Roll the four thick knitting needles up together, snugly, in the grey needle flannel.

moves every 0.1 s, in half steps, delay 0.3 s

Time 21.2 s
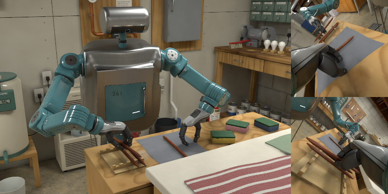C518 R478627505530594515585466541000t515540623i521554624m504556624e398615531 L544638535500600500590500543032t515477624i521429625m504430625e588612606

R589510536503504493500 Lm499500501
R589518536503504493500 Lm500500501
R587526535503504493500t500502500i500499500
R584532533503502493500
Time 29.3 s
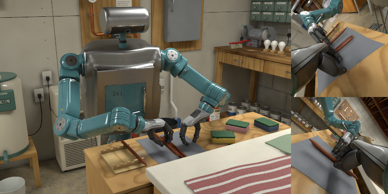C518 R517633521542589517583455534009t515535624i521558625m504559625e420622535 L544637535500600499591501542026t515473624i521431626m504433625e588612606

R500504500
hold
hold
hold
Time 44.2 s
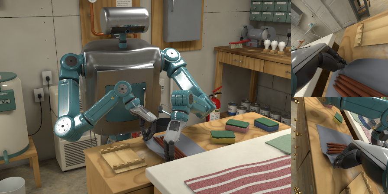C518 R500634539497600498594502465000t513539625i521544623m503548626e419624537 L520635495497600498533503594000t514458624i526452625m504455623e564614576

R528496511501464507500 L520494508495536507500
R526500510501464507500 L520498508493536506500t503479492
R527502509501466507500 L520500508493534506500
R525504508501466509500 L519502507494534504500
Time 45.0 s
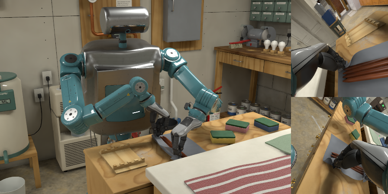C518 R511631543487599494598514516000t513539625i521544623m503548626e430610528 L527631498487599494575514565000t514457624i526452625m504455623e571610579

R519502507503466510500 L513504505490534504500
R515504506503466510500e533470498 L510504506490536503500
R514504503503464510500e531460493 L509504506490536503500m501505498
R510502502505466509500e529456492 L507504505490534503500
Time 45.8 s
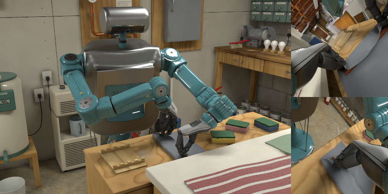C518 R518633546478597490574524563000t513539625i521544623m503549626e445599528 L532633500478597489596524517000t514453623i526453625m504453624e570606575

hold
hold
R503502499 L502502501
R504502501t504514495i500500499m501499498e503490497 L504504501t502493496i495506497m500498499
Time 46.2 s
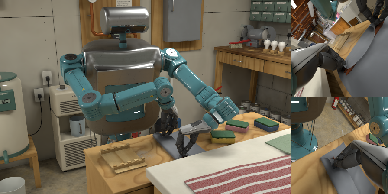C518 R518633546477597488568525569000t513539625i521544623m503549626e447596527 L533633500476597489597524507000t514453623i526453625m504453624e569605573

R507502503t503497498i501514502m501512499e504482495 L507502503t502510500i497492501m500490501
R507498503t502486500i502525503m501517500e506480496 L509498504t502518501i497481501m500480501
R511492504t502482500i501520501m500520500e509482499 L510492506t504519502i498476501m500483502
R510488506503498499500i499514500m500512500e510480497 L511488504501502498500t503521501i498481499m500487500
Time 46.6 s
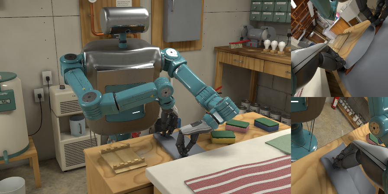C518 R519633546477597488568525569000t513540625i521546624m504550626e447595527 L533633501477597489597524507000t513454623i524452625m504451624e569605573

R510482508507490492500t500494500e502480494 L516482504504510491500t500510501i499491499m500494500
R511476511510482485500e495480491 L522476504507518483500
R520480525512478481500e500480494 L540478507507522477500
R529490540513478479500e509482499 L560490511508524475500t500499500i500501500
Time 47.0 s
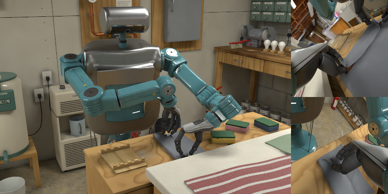C518 R521631547477597489567523570031t515524624i522569625m504570625e448591526 L536631502477597489597523506030t516476624i521430626m504432625e570604573

R536514545514478480500e513492505 L575510513507524477500
R534534539514480482500e515502510 L572526514506524479500
R524544527509488488500e512508509 L552542510506516485500
R512542513e506510507 L530542506
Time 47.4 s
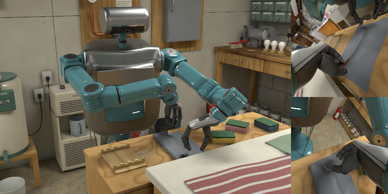C518 R527628554492600496557508581032t515523624i521570625m504570625e449587525 L546628504492600497599508491032t515477625i521430625m504430625e570595568

R504530506 L512534503
R501516503 L504520500
R500508500 L500510500
L500506500
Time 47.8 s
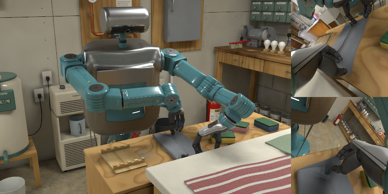C518 R531637559499600501551500586032t515523624i521570625m504571625e452588527 L556636506500600500598500481032t515477625i521430625m504430625e568591566

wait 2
Rt500506500i500496500m500495500 Lt500494500i500505500m500505500
R497504497 L497506501
R498506495i500495500 L496506500t500494500i500505500m500505500
R498506495t500505500i500495500m500495500 L493506501t500494500i500506500m500505500
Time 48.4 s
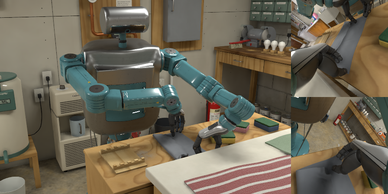C518 R531638559499600501552500586032t515523624i521570625m504570625e452589527 L556637506500600500598500481032t515477625i521430625m504430625e568592566

R498506495t500505500i500495500 L493508501t500494500m500505500
R496506494t500505500i500495500m500495500 L493508501t500494500i500506500m500505500
Rt500506500i500495500m500495500 L496506500t500493500i500506500m500505500
R498506495500498500500t500506500i500495500m500495500 L496506500t500493500i500506500m500505500
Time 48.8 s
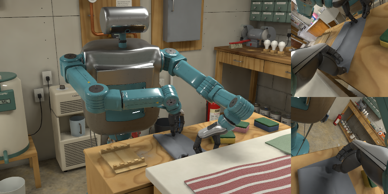C518 R531637558499600500552500586022t515527625i521565625m504565625e451589527 L555637506501600500598499481021t515472625i521436626m504436625e568592566

R498506495t500506499i500495500m500495500 L493508501t500493499i500507499m500505499
R498506495500500500500t500507499i500495500m500495500 L493508501t500492499i500507499m500506500
R497506497t500506499i500495500m500495500 L493506501t500493499i500507499m500505500
R497506497t500505500i500495500m500495500 L493506501m500505500
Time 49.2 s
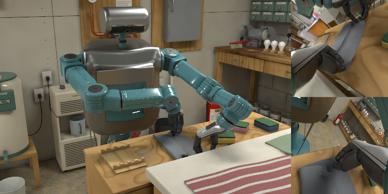C518 R530637558499600500551500586012t515532625i521559625m504558625e451589527 L554637506501600500598499481008t515466625i521442626m504442626e568593566

R498506495t500505500i500495500m500495500 Lt501498500i500506499m500506500
Rt500505500i500494499m500495500 Lt501496499i500504499m500502499
Rt500507500m500495500 L498508499t501487496i499507497m500503498
Rt500505499i500496499m500499499 Lt502479492i498512495m501506496
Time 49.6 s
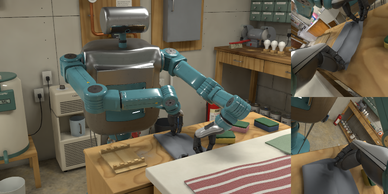C518 R530637557500600500551500586000t515538625i521553626m504553625e450589527 L553637506501600500598499481000t514462625i521447626m504448626e569594567

Rt501512496i499491497m500496498 Lt503474490i498514494m501508496
Rt502520492i498486494m501493496
Rt502524490i497483493m501491496
hold
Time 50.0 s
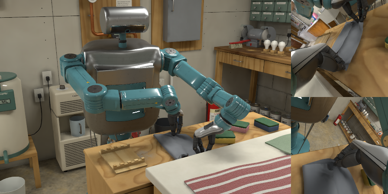C518 R530637557500600500551500586000t515539626i522552626m504550626e450589527 L552637506500600500598499481000t515462625i521450625m504449626e568594567

Ri496484493
Ri494487495
hold
hold
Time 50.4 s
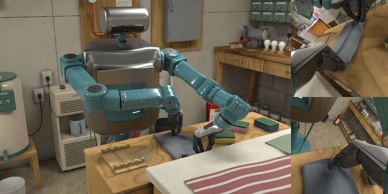C518 R530637557500600500551500586000t515540625i526548625m504549626e450589527 L552637507501600500598499481000t514462625i519450625m505450625e569594567

Ri496486494
hold
R497502497501510498500 L498502499500490500500
R495494496501524496500 L494492498501476496500
R493484495504534495500 L491484496502466494500
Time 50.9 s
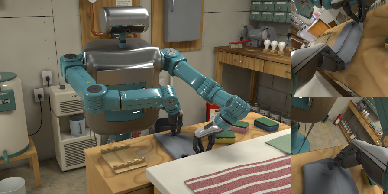C518 R530637557500600500551500586000t514540625i523549625m504549626e450589527 L552637507501600500598499481000t514462625i519450625m505450625e569594567

R489476496504536495500 L487476495502462494500
R485476494504538495500 L481474493501462496500
R481478493504538495500 L478478491500462496500
R478482489507536494500e451486478 L471484491500464494500
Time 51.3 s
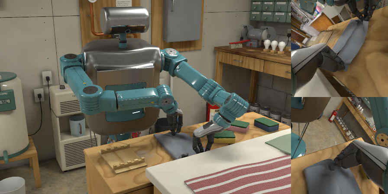C518 R529636556502600501563498578000t514540625i521549625m504549626e445589524 L552636506503600501600497496000t514462625i519450625m505450625e571596570

R477486488507536494500e450488480 L468486489500464494500
R475490488506536496500 L466490488500464494500
R473492487506536496500 L466492488499464493500
R473494487506536496500 L464494488499464493500
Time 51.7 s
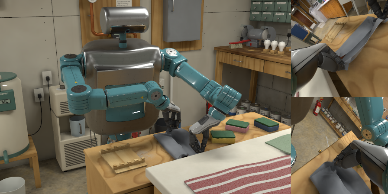C518 R526631555506600503581493558000t514540625i521549625m504549626e435586519 L547631505507600503597493523000t514462625i519450625m505450625e574599573

R473498487508536497500 L462498487499464493500
R475502488509536495500 L463502490497464492500
R475504486509538495500 L466504493497464492500
R477506487508538497500 L469506492497464492500
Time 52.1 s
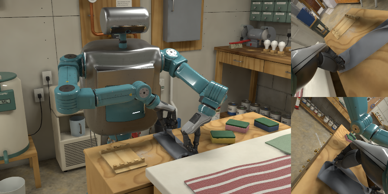C518 R520629552511599505593488534000t514540625i521549625m504549626e425586517 L540629502511599505587488548000t513462625i519450625m505450625e573601573

R481506488510536497500 L473508491497464492500
R485508490510536497500 L477508493497462492500
R487510490510536497500 L480508496497464492500
R488510493510536497500 L482508497495464491500
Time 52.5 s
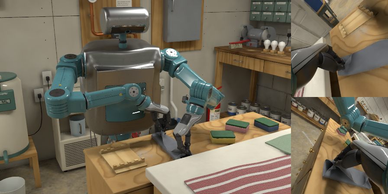C518 R515630549516599507598484507000t514540625i521549625m504549626e416590517 L533630500515599507571484569000t513462625i519451625m505450625e571603573

R490508494510536497500e491526512 L486510497495464491500e489502496
R493508495509536499500 L490508498495464491500
R494508498509536499500 L494506500496466490500
R496506499507526499500 L496508500497474492500
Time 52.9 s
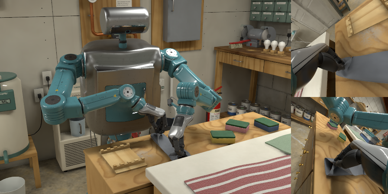C518 R513631547520597510596482480000t514539625i521549625m504549626e412597519 L529631499519598509549483586000t513462625i519451625m505450625e568605572

R498504499504512500500
hold
R502500501500500500500 L500500500500500500500
R500500500
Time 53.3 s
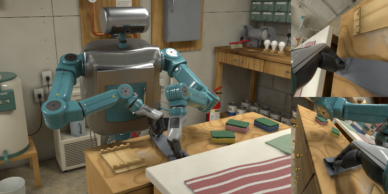C518 R511633547524597511589483457000t514539625i521549625m504549626e412602521 L527633499523597511526483595000t513462625i519451625m505450625e565605570

hold
hold
hold
hold
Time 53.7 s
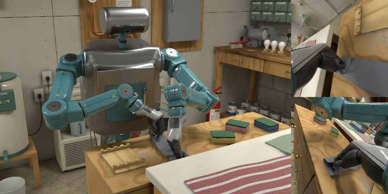C518 R511633547524597511588484456000t514539625i521549625m504549626e412603522 L527633499523597511525484595000t513462625i519451625m505450625e565605570

hold
hold
hold
hold
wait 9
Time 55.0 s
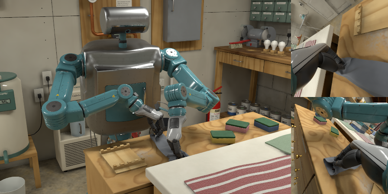C518 R511633547524597511588484456000t514539625i521549625m504549626e412603522 L527633499523597511525484595000t513462625i519451625m505450625e565605570

hold
hold
hold
hold
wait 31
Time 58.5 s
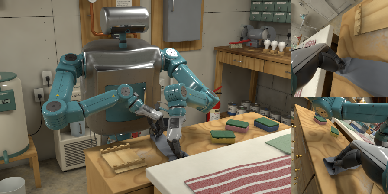C518 R511633547524597511588484456000t514539625i521549625m504549626e412603522 L527633499523597511525484595000t513462625i519451625m505450625e565605570

hold
hold
hold
hold
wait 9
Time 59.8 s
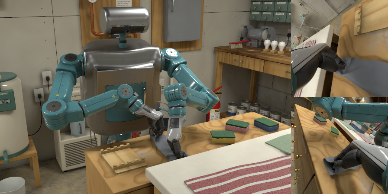C518 R511633547524597511588484456000t514539625i521549625m504549626e412603522 L527633499523597511525484595000t513462625i519451625m505450625e565605570

hold
hold
hold
hold
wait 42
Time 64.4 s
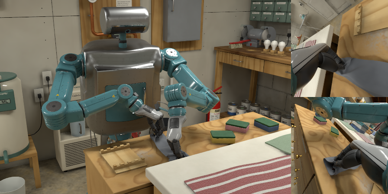C518 R511633547524597511588484456000t514539625i521549625m504549626e412603522 L527633499523597511525484595000t513462625i519451625m505450625e565605570

hold
hold
hold
hold
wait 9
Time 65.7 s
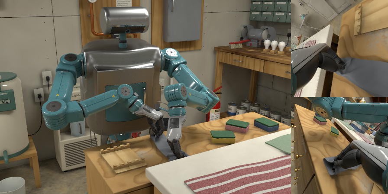C518 R511633547524597511588484456000t514539625i521549625m504549626e412603522 L527633499523597511525484595000t513462625i519451625m505450625e565605570

hold
hold
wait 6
R498502499 L498500499
R496500499t503516494i499493497m500498497 L496500499t504483494i501503499m500501498
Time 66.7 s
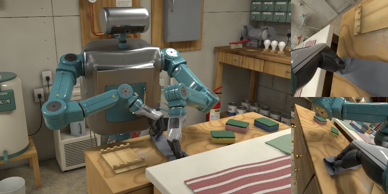C518 R511633547524597511588484456000t514539625i521549625m504549626e412603522 L527633499523597511525484595000t513462625i519451625m505450625e565605570

R494498498t502500498i500508501m500511500 L494498498t503499498i502492501m499491500
R494494498t501489499i500517500m500515499 L494494498t502510499i501484501m500487500
R494490498t502488499i500518501m500513500 L493490497t502513499i501482500m500488500
R493486495499500502500t501488500i500515499m500510500 L493486497m500490500
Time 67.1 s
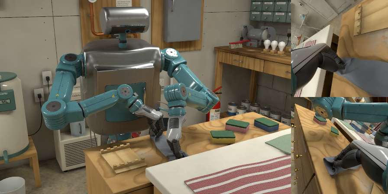C518 R511633547524597511588484456000t514538625i521549625m504550626e412603522 L527633499523597511525484595000t513462625i520450625m505450625e565605570

R495486491496500509500t500495500i500506499m500505500 L496484500497500507500t500505500i500494499
R495486485491498516500 L495486507493502517500
R492494471489496522500 L487496516491504522500
R486504460489496522500 L476508523491504522500
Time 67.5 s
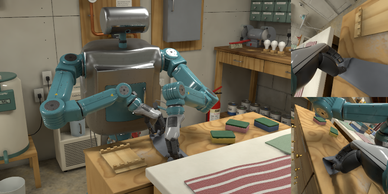C518 R510631546523597511588484456023t515527624i521566626m504564625e411601521 L525631498523597510525484595023t515473624i521434626m504436625e563604569

R488518461489498522500 L481520520492502520500
R492526471490498520500 L491526516490502520500
R500522485492498514500 L498522510495502513500
R502514494 L502514505498502506500
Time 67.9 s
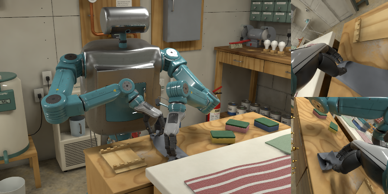C518 R507630540510599505591493458027t515526624i521567625m504567625e414595518 L522630501510599505529493596026t515474624i521433625m504433625e566608573

R510508502e511496500 L509506504
R520504508 L520502508
R533502513 L533502513
R541502516 L541502516
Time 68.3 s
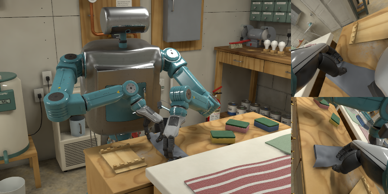C518 R506634536500600500591500460027t515526624i521567625m504567625e416593518 L520634503500600500530500595026t515474624i521433625m504433625e568613579

R545502518 L545502518
R546502519 L546502519
R546502519i501501501 L546502519
R546502519 L546502519
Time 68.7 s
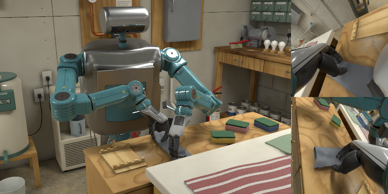C518 R512635538500600500591500460026t515526624i521567625m504567625e423593519 L527634505500600500530500595026t515474624i521433625m504432625e573613583

R546502519m500501501 L546502519
R546502519e547496512 L547502517
R546504520 L547502517t499500501
R545504518i500501500 L546502519
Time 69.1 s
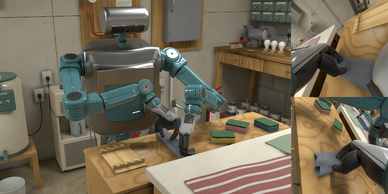C518 R522634542500600499591500460026t515526624i521567625m504567625e433593521 L536634509500600500530500595026t515474624i521433625m504433625e579613590

R538504517m500501500 L539502516
R530504512 L532502513t500500499
R517504507i499499500 L517504507i501500500
Rt501501500
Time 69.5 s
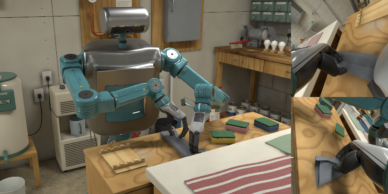C518 R532634546500600499591500459027t515526624i522568626m504567625e443593524 L546634513500600500531500595026t515474625i521433625m504433625e584611596

hold
R499504497
hold
hold
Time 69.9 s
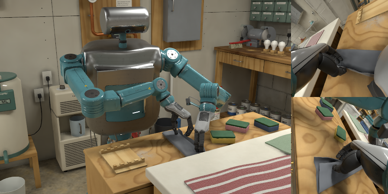C518 R536634548500600500591500460026t515526624i521567626m504568625e447593526 L550634515500600500531500595026t515474624i522433625m504433625e586611599

Li499500500
hold
Rt500499501
hold
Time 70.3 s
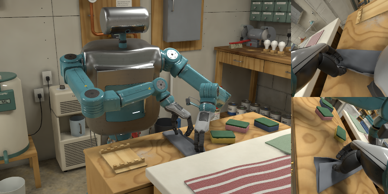C518 R536634548500600500591500460026t515527624i521567626m504568625e447593526 L550634515500600500530500595026t515474624i522433625m504433625e586611599

hold
hold
hold
Rt499499500
